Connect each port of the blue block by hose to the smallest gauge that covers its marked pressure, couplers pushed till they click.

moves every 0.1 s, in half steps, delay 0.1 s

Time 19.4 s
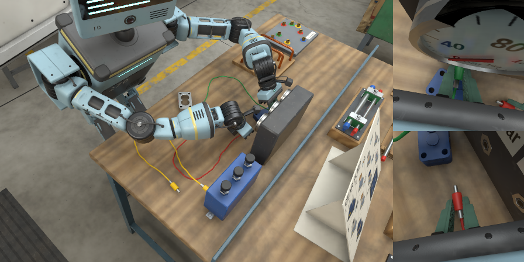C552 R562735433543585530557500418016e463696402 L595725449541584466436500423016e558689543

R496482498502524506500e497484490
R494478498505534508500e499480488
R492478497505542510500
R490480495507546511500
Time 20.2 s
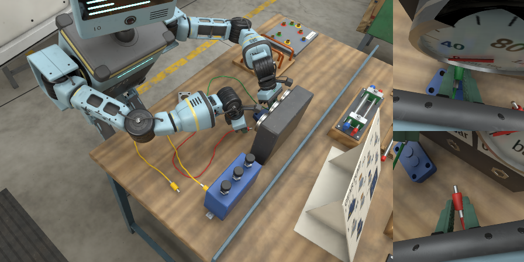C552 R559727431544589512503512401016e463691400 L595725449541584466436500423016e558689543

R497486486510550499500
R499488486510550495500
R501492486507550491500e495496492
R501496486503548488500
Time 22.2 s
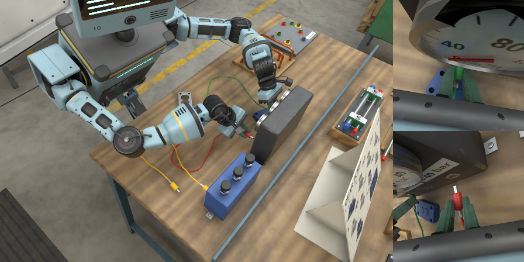C552 R561725422567573511448557437016e454700390 L595725449541584466436500423016e558689543

R502500500525494486500
R502500500517496491500
R502500500510498495500
R500500500
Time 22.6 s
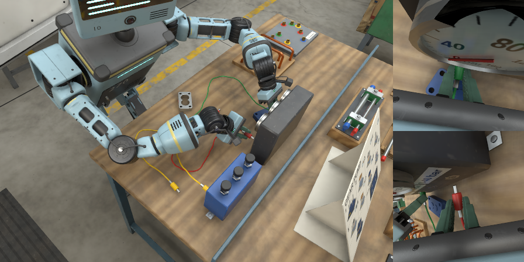C552 R561725422573564525455572446016e450708387 L595725449541584466436500423016e558689543

hold
hold
R506500496
R511498491
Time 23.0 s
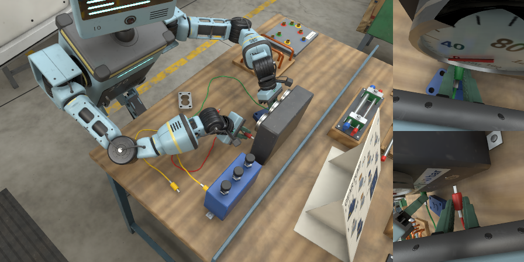C552 R561725422573564526456572447016e449708387 L595725449541584466436500423016e558689543

R513498489
R513498489
R513498489
R513500489
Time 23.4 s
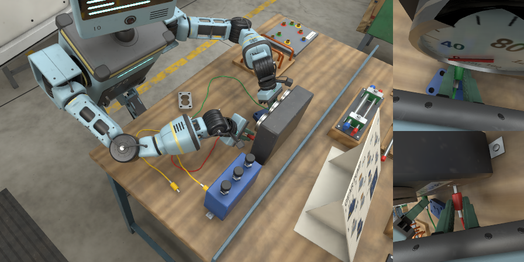C552 R564725420572564526455572447016e451707389 L595725449541584466436500423016e558689543

R517500483
R522500476498504498500
R525502466498506496500
R529502458498508494500
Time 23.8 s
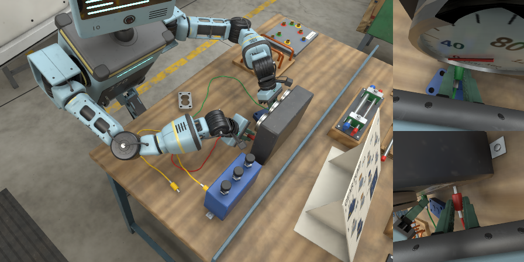C552 R564725420570566528455571447016e452706390 L595725449541584466436500423016e557689543

R528502450496512494500
R524506452
R522508452496510496500
R519514460496510496500
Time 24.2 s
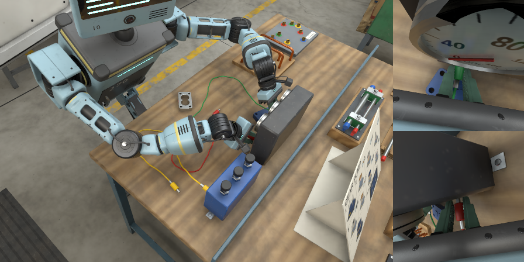C552 R567723415572564527455573448017e453705390 L595725449541584465436500423016e558689543

R517516462
hold
hold
R515516467
R509512491494506500500e500494498
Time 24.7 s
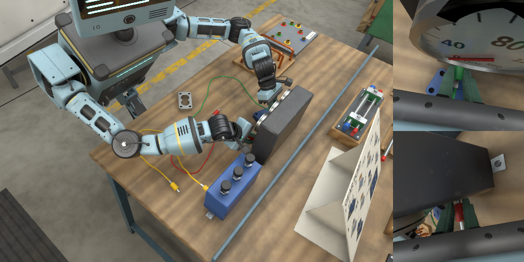C552 R567723415572563528456573448016e453705390 L595725449541584465436500423016e558689543

R501510514494502500500
R499508518
R499504514
hold
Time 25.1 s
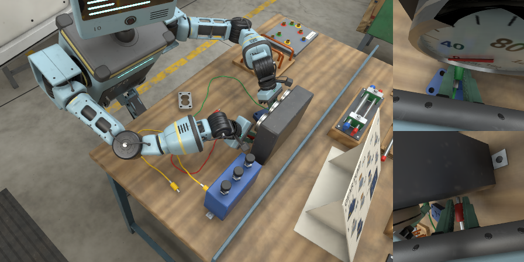C552 R568725417572564525455572447016e453705390 L595725449541584466436500423016e558689543

hold
R498500500500500498500
R498500500498504496500
R498500500496508494500
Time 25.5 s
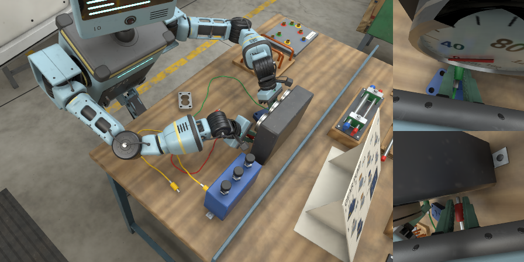C552 R567724418573563525456572447016e453705390 L595725449541584466436500423016e558689543

R498500500493510493500
R498500498491512493500
R498500498491512493500
R498500500493512493500
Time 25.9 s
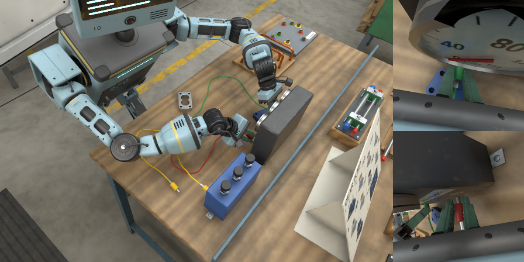C552 R567724418578561515455571446016e451707389 L595725449541584466436500423016e558689543

R498500500493512491500
R498500500491512491500
R496500500491512493500
R498498498493512493500
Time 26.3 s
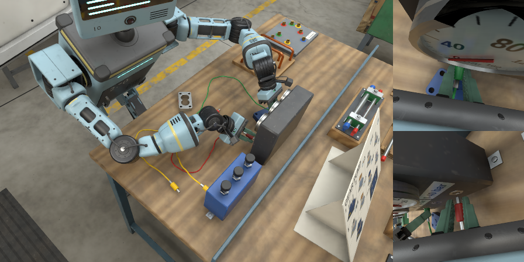C552 R566724418583556505455571446016e450710389 L595725449541584466436500423016e558689543

R500498498493510493500e498506502
R502498498496508494500
R504498496498504496500
R506500496
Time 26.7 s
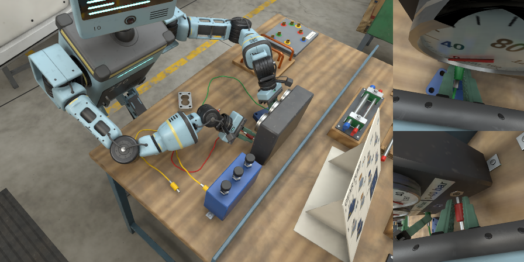C552 R566724417585552497455571447016e450711389 L595725449541584466436500423016e558689543

R507500493
R507500493
hold
R504500496
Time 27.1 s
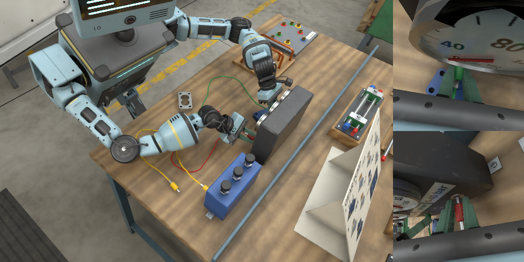C552 R567724416586552497455572447016e450711390 L595725449541584466436500423016e558689543

hold
hold
R500500500500500500500
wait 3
R500500500500500500510
R500500500500500500505
hold
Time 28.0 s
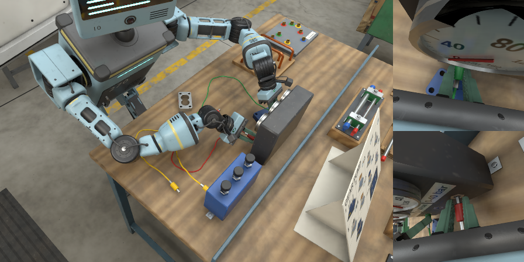C552 R567724416586552497455571446017e450711390 L595725449541584466436500423016e558689543

hold
hold
R496500502
R491500507500502500500
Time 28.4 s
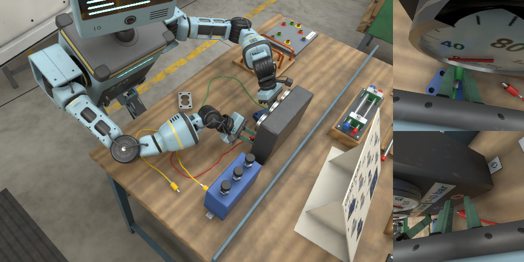C552 R568724416586552497455571446021e450711390 L595725449541584466436500423016e558689543

R489502509
R491500509
R494500504
hold
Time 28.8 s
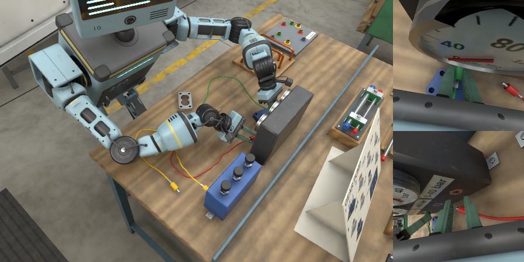C552 R565724418586552496455572447021e449712389 L595725449541584466436500423016e558689543

hold
R500500500500500500479
hold
hold
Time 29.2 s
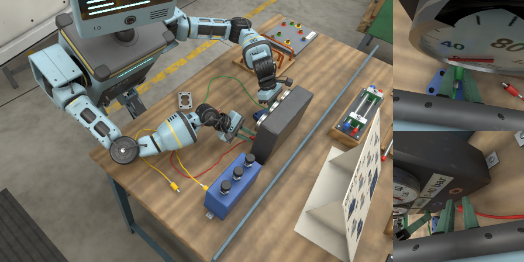C552 R565724418586552496454572447001e449712389 L595725449541584466436500423016e558689543

hold
R502500498
R503500494
R505500488498502500500
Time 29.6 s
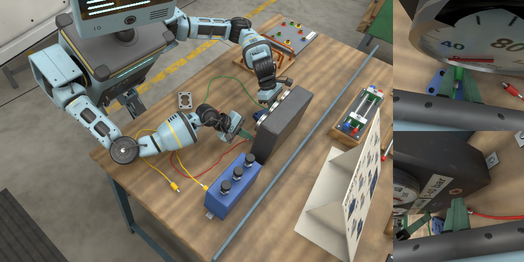C552 R565724418586552496455572447000e449712389 L595725449541584466436500423016e558689543

R506502479
R508502477500504500500
R510502475
R510502479500502500500
